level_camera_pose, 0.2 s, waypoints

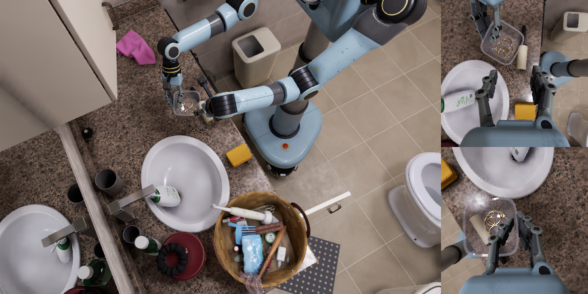R -187 1111 629, 1 87 -49, -100 2 3, 3. L -63 1032 574, -28 85 44, 87 3 50, 66. Camera 1234, -1 93 38, 100 1 0
R453778407501587451400502503003 L484758393472585544587503550066

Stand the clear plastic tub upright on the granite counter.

R448780412492585448402502519000 L485757389466585539577502563072
